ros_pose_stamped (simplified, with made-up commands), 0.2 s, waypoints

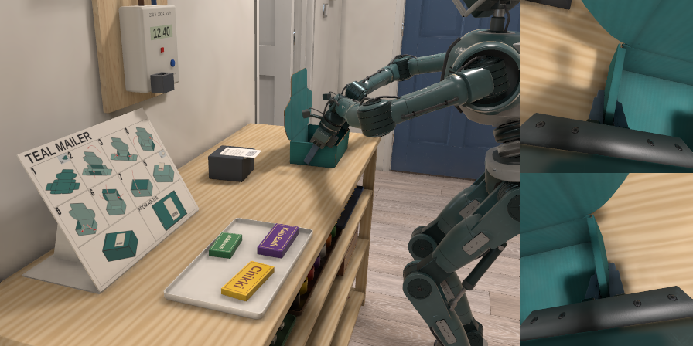R 538 -110 28, 49 -1 -87, 1 -100 1, 10. L 542 115 23, 47 0 -88, 0 -100 -1, 10. Base. Camera 151 1693 556, 32 -89 -34, -94 -34 0
right_pose: {position: {x: 0.5376, y: -0.1102, z: 0.0277}, orientation: {x: 0.968, y: 0.005, z: 0.252, w: 0.005}}
right_gripper: {position: 0.0099}
left_pose: {position: {x: 0.5423, y: 0.1154, z: 0.0230}, orientation: {x: -0.970, y: 0.003, z: -0.244, w: 0.003}}
left_gripper: {position: 0.0096}
base: {forward: 0.0000, left: 0.0000, turn_left: 0.000}

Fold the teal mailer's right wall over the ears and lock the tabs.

right_pose: {position: {x: 0.5394, y: -0.1179, z: 0.0077}, orientation: {x: 0.968, y: 0.004, z: 0.249, w: 0.015}}
right_gripper: {position: 0.0092}
left_pose: {position: {x: 0.5415, y: 0.1168, z: 0.0110}, orientation: {x: -0.967, y: 0.006, z: -0.254, w: 0.006}}
left_gripper: {position: 0.0088}
base: {forward: 0.0000, left: -0.0001, turn_left: 0.000}
